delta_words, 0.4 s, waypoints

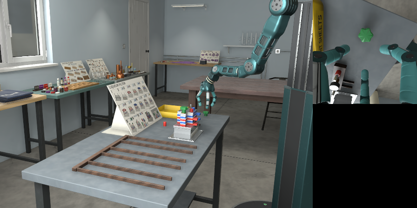R 334 432 1898, 0 100 -1, 83 0 -56, 72, tips 0 -44 153, 38 22 152, -38 22 153. Base. Camera 1316, 0 22 98, 100 -1 0

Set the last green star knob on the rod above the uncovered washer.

R right 11 down 11 away 34 cw 4 open 1t500500500i500500500m500500500 B500500500
